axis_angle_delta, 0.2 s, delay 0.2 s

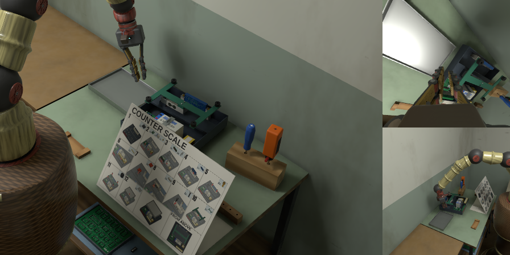R 685 -95 137, -13 -33 -94, 33 -91 27, 13. Base. Camera -845 -790 1367, 72 22 -66, 36 -93 8

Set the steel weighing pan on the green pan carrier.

position: -3.0 6.9 -3.7; rotation: -0.17 0.52 0.84 33.2
base: 0.0 0.0 0.0
